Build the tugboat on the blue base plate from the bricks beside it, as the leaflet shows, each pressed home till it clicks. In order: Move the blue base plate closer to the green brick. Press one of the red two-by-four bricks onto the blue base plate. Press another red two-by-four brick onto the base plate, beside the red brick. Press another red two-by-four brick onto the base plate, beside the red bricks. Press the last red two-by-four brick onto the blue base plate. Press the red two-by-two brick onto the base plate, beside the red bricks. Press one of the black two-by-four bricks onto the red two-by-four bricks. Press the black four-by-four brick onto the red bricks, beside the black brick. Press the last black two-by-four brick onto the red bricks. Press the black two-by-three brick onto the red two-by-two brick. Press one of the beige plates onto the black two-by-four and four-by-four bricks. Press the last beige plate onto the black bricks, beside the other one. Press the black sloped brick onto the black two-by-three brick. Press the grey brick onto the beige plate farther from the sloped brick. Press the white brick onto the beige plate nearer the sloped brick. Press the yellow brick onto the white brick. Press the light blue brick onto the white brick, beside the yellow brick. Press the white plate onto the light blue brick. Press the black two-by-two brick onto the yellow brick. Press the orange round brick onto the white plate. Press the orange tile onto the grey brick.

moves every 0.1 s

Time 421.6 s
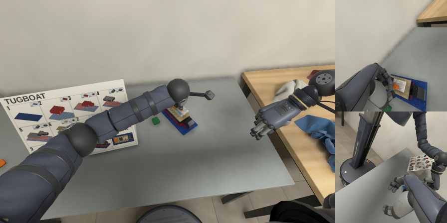C553 R585623317500600500405500467043t515518625i524575625m506576626r490540566l479539559e635553259 L514634358500600500486500401000t517459606i519449607m506456567r490460560l479460554e439594296

Li502508495m500500497l500499498
L499499499r500500498l500500498
L499492499t501498498i500500498m500500501r500500501l500500501
L498483499500499500500t499512501i498485501m500500502r500500504
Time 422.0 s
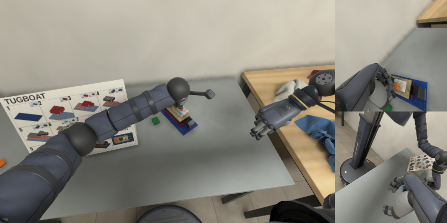C553 R585623317500600500405500467043t515518625i524575625m506576626r490540566l479539559e635553259 L514632358500600500487500401000t517459606i519448607m506456566r491460559l479460553e439594296

L495473498500497500500t499519500i498479501m500500507l500501506
L489467495500496500500t499521501i497477501m500499505r499498505
L478465490500495500500m500500506r499499504
L467466486500495500500i499494500
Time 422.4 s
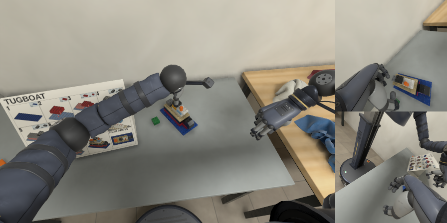C553 R584623317500600500405500467043t515518625i524575625m506576626r490540566l479539559e634553259 L506617355500600500493500400025t516480606i516424608m506456573r490459564l478461558e435591298

L459473483500494500500i500499500l500500501e466495497
L455480480499493500500r500501501e463497493
L453487479499493500500i500501500e462501489
L451492478499493501500l501500501
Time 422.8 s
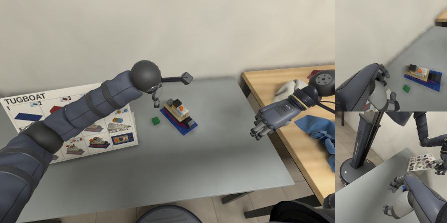C553 R585623317500600500405500467043t515518625i524575625m506576626r490540566l479539559e635553259 L487609346501600501504501400026t516481606i516425608m506457574r490460566l478461559e419590295

L450495478499493501500
L450496477499493500500
L450498477499492500500
L450498478499492501500e462498474
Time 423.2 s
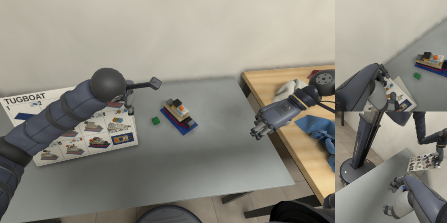C553 R585622317500600500405500467043t515518625i524575625m506576626r490540566l479539559e635553259 L465607336501600500515500401026t516481606i516425608m506457574r490460566l479461560e402592285

L451498478499492501500e461495471
L451498478499492500500e462495467
L451498478500492500500e463493465
L450497478500492500500
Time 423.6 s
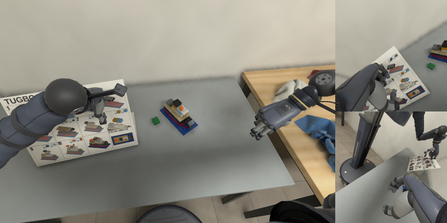C553 R585623317500600500405500467043t515518625i524575625m506576626r490540566l479539559e635553259 L443606326500600501527500404026t516481606i516425608m506457574r490460566l479461560e385589270

L450497478499491500500
L451497478499491501500
L451498478500492501500
L451498478500492500500
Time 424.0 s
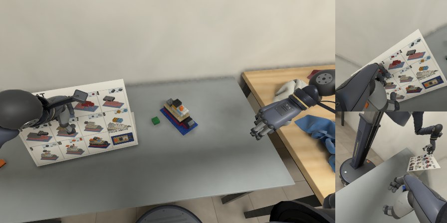C553 R585622317500600500405500467043t515518625i524575625m506576626r490540566l479539559e635553259 L421605317500600500539500408026t516481606i516425608m506457574r490460566l479461560e370581250

L451499479499491500500
L450500480499491500500
L449502482500492500500
L449505484500492500500
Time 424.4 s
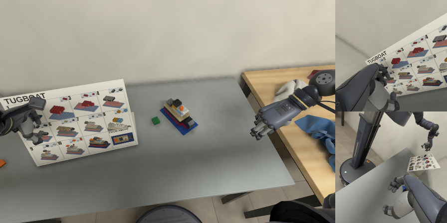C553 R585622317500600500405500467043t515518625i524575625m506576626r490540566l479539559e635553259 L399606308500600500551500414026t516481606i516425608m506457574r490460566l479461560e361560226

L449508486500491500500
L449510488500491500500e505447472
L449513491500492500500e507464483
L449516493501492501500
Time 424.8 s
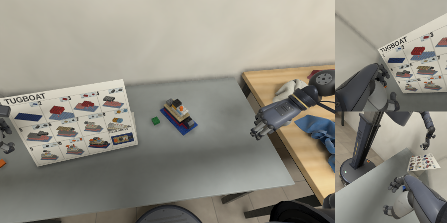C553 R585623317500600500405500467043t515518625i524575625m506576626r490540566l479539559e635553259 L376611303500600500562499421026t516481606i516425608m506457574r490460566l479461560e362537213

L449519495500492501500
L450520497500492500500
L452523499500492500500
L453525500500492500500
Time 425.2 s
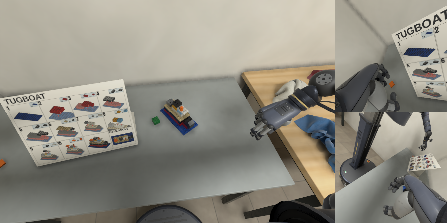C553 R585623317500600500405500467043t515518625i524575625m506576626r490540566l479539559e635553259 L354620302501600500571499430026t516481606i516425608m506457574r490460566l479461560e362535213

L455528502500492501500
L456531502500493501500
L459535502500493500500
L462537502501493501500
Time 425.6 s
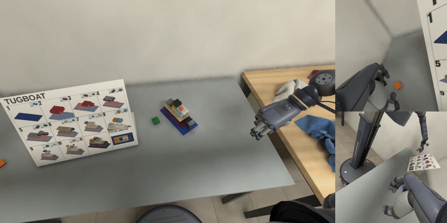C553 R585622317500600500405500467043t515518625i524575625m506576626r490540566l479539559e635553259 L335635303501600500578499438026t516481606i516425608m506457574r490460566l479461560e361545217

L468539502501494501500
L474540501500494501500
L482539501500495501500
L489536501500496500500
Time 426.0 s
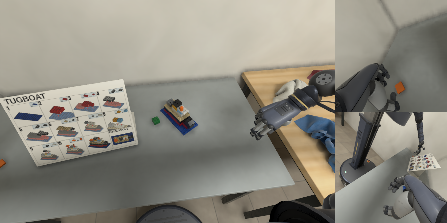C553 R585622317500600500405500467043t515518625i524575625m506576626r490540566l479539559e635553259 L324652303500600500583499444026t516481606i516425608m506457574r490460566l479461560e361560222

L494530501500497500500
L498525501500498501500
L500519500500498501500
L500513500
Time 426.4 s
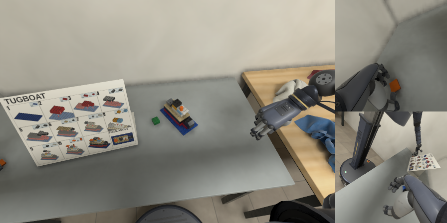C553 R585623317500600500405500467043t515518625i524575625m506576626r490540566l479539559e635553259 L323662303500600500585500447026t516481606i516425608m506457574r490460566l479461560e362569225

L500506500
L501502500
hold
hold
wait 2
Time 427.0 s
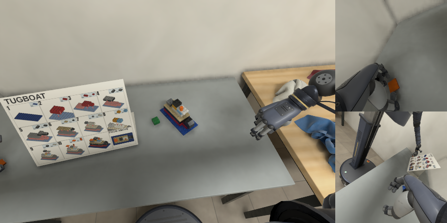C553 R585623317500600500405500467043t515518625i524575625m506576626r490540566l479539559e635553259 L323663304500600500585500447026t516481606i516425608m506457574r490460566l479461560e362571226

L499502501500501500500
L498505501
L499506501
L500506500
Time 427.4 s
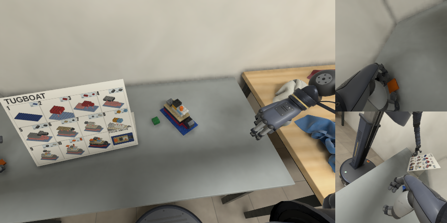C553 R585623317500600500405500467043t515518625i524575625m506576626r490540566l479539559e635553259 L322665304500600500584500446026t516481606i516425608m506457574r490460566l479461560e363572226

L501505500501500500500
L501504500
hold
hold
Lt500496500i500504500
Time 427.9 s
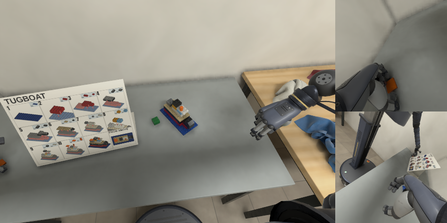C553 R585623317500600500405500467043t515518625i524575625m506576626r490540566l479539559e635553259 L323666304500600500584500446025t516481606i516425608m506457574r490460566l479461560e363573226

Lt501495500i501505500
hold
Li501505500
Lt500499500i500505500
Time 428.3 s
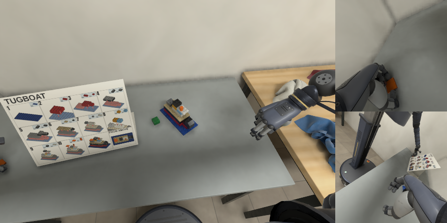C553 R585623317500600500405500467043t515518625i524575625m506576626r490540566l479539559e635553259 L323667304500600500584500446018t517477606i517430608m506457574r490460566l479461560e363573226

Lt500498500i500505500
Lt500501500i499500500
Lt500495498i501505498m500500499r500499499l500499499
Lt501489496i502510495m500500497r500500497l500500497
Lt501485495i503514493l501500497
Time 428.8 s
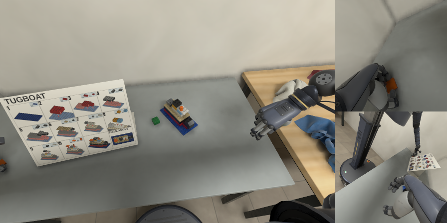C553 R585623317500600500405500467043t515518625i524575625m506576626r490540566l479539559e635553259 L323666304500600500584500446016t517476606i517433607m506457572r490460564l479461558e363573226

Lm500500497r500500497l501500497
Lt501484494i502516493m500500497r500500497l501499497
Li502516493m500500497
Lm500500497r500500497l500500498
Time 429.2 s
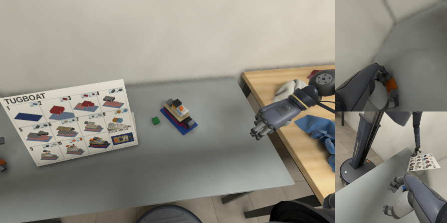C553 R585623317500600500405500467043t515518625i524575625m506576626r490540566l479539559e635553259 L323666304500600500584500446015t517475607i517433608m506456568r490460561l479460555e363573226

Lm500500497r500499497l500500498
L499500500
L499493500i503516492m500500497r500499498l500499498
L500484500500501500500
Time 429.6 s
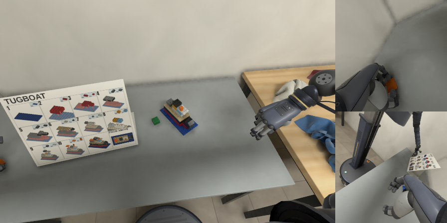C553 R585623317500600500405500467043t515518625i524575625m506576626r490540566l479539559e635553259 L323664304500600500584500446015t517475607i517433608m506456565r490459558l479460552e363572226

L500473500500502500500
L500464500500504500500m500499498r500499498l500499499
L500456500500506500500
L500450500500507499500
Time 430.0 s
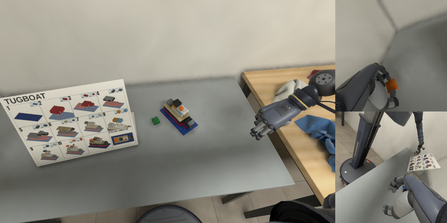C553 R585623317500600500405500467043t515518625i524575625m506576626r490540566l479539559e635553259 L322647304500600500580500440016t517475607i517434608m506456563r490458556l478459551e361561222

L500447500500508499500r500498499
L500447500500508500500
L501447500500508500500
L501447500500509499500
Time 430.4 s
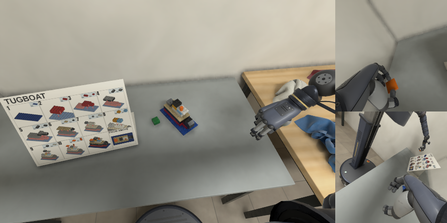C553 R585623317500600500405500467043t515518625i524575625m506576626r490540566l479539559e635553259 L323624304500600500572500431016t517475607i517434608m506455563r490457556l478459551e361544217

L503447501500509499500
L506447503501509499500e505478488
L513450505500509499500
L519452507500510499500
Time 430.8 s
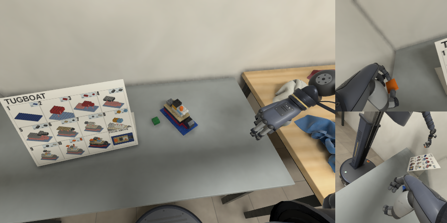C553 R585623317500600500405500467043t515518625i524575625m506576626r490540566l479539559e635553259 L327601306501600501562500421016t517475608i517434608m506455563r490457556l478459551e363534211

L527458511500510499500
L534464514500510499500
L540473517500510499500
L544481519500510500500
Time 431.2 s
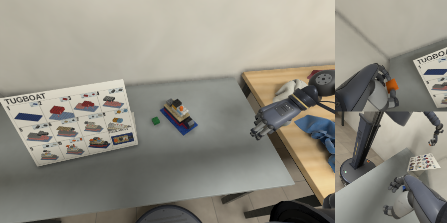C553 R585623317500600500405500467043t515518625i524575625m506576626r490540566l479539559e635553259 L343586312501600501549500413016t517475608i517434608m506455563r490457556l478459551e363532210

L547489519500510500500
L548494520500510499500
L549498521500511499500
L549500520500511499500
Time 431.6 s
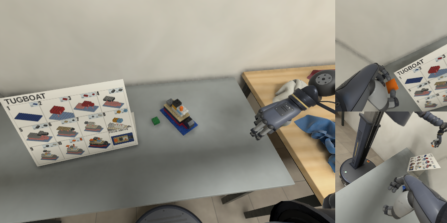C553 R585623317500600500405500467043t515518625i524575625m506576626r490540566l479539559e635553259 L365584321502600500534500406016t517475608i517434608m506455563r490457556l478459551e361544217

L548500520501510499500
L548500520501510499500
L550500520500511499500
L550500521500512500500
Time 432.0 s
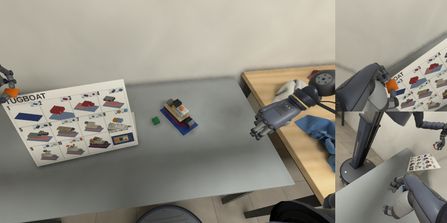C553 R585623317500600500405500467043t515518625i524575625m506576626r490540566l479539559e635553259 L387584330503600501518500402016t517475608i517434608m506455563r490457556l478459551e362567235

L550500521500511500500
L550500520500511499500
L549500520500511499500
L549500520500511499500
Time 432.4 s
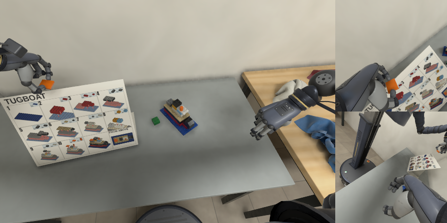C553 R585623317500600500405500467043t515518625i524575625m506576626r490540566l479539559e635553259 L409584339504600500501500400016t517475608i517434608m506455563r490457556l478459551e369576254

L549500520500511499500
L549500520500511500500
L549500520500511500500
L549500520501511499500
